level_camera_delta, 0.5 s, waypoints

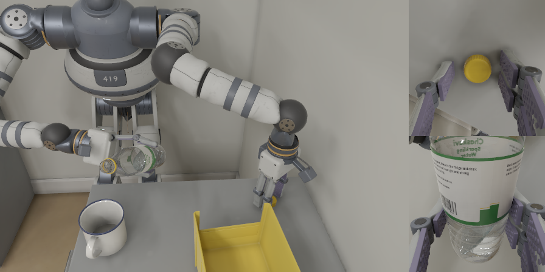R -121 501 578, 98 11 -18, -18 85 -49, 59. L 177 570 523, 0 100 0, -75 0 -67, 52. Camera 590, 2 60 80, 100 -3 0

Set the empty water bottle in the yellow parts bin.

R502499502521502494496 L499468499499503501503
